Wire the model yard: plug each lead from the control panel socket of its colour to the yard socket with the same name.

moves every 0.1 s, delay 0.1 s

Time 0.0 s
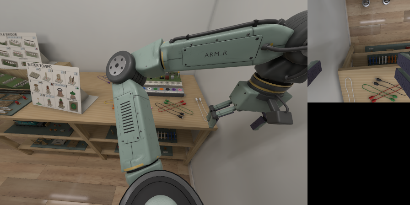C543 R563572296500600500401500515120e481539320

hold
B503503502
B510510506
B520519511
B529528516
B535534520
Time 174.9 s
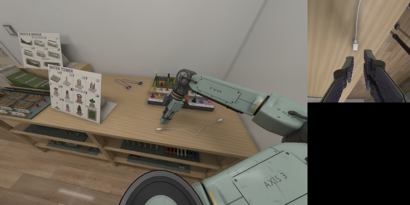C543 R514613332464591481518486403018e585551269

hold
hold
R499505500500499497500e500502504
R498511500500499495500e499505509
R496520500500499491500e498507515
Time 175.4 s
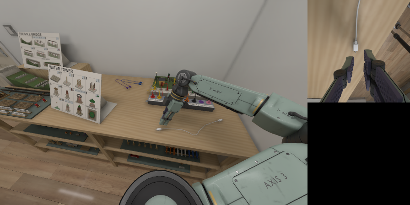C543 R513614332466592481517486402018e585551269

R496526500500499489500e495503518
R497525500501499491500
R498519500
R497511500
R495506499
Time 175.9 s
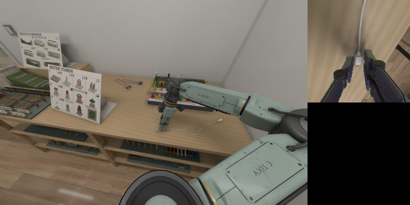C543 R512626332478596481516485402018e584553276

R494503499
R494502499
R496501500
hold
R500500500
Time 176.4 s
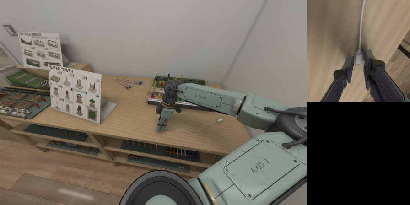C543 R509627332478596482516485402018e583554277

R500500500500499500482
hold
R500500500
hold
hold
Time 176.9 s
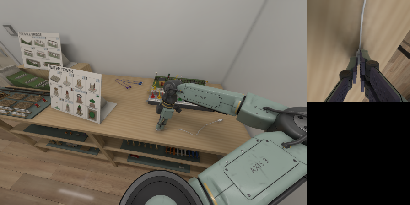C543 R509627332478596481517485403000e583554278

hold
hold
hold
R500500500500500500518
hold
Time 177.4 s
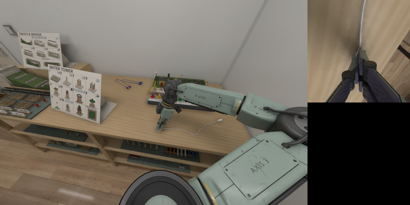C543 R509627332478596481517485403000e583554278

hold
hold
hold
hold
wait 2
R500491500
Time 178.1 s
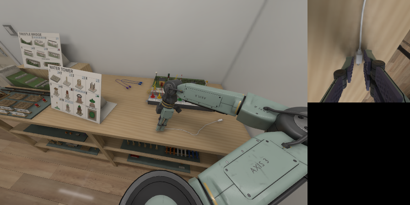C543 R509627332478596481517485403018e583554278

R500481500
R501471500e499494496
R503467500e502504497
R505473501e503506497
R507484501e502502497
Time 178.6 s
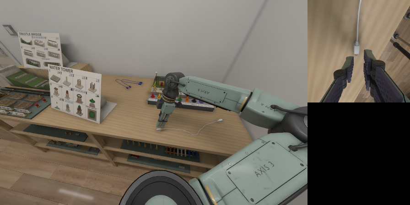C543 R510616332478596482517485403018e583552276

R505492501
R502496500
hold
hold
hold
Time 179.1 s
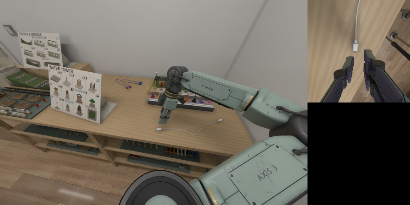C543 R512611332478596481517485403018e584553275

R501502500499501502500
R501505500499502504500
R502511500498504511500
R503517500497505517500
R505523500496506522500
R505523500497507523500
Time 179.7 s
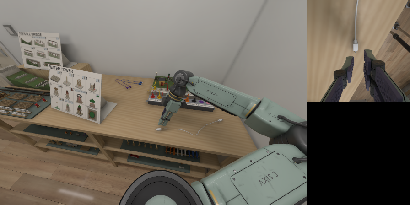C543 R513616332463591480514484402018e588561271

R503523500498506518500
R502519500499503511500
R500515500
R500511500
R497507499500500500500
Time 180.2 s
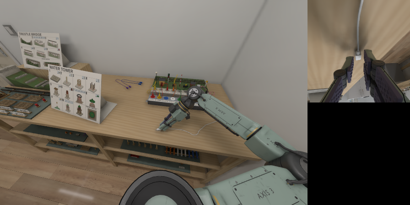C543 R514626332439577480511484402018e592580264

R494504499
R493503499
R494502499500500500482
hold
hold
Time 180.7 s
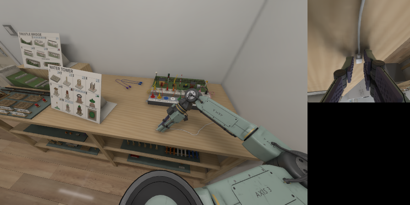C543 R512629332439577480511484402017e592581264

hold
hold
hold
hold
hold
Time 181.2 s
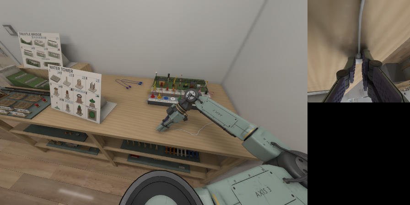C543 R511629332439577480511484402011e592581264

R500493500e500501500
R500483501500500499500
R501468503500499498500
R502457506501496496500
R504460514503490491500
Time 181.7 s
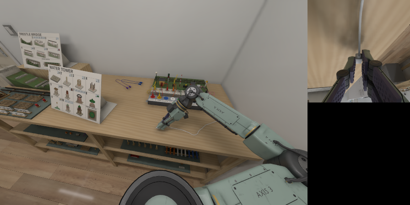C543 R512622332440578480511484402011e592578265

R507470522504483485500
R508479528506479481500
R509483530509478480500
R510485530512477480500
R512487530513477480500
